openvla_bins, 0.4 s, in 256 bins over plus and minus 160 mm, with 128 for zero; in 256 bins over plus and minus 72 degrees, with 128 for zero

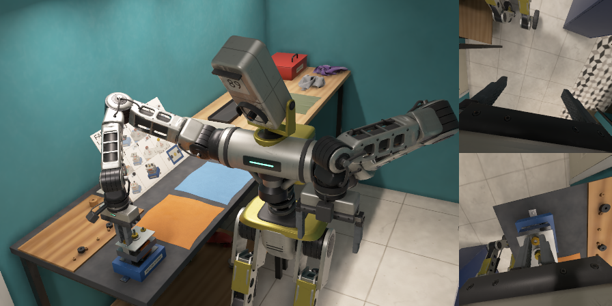R -312 259 1338, 6 88 47, -88 -18 45, 17. L 213 186 967, 7 88 47, 88 17 -44, 110. Base. Camera 970, -7 -88 -47

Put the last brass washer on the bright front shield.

128 131 129 128 128 128 32 128 128 128 128 128 128 255 128 128 128
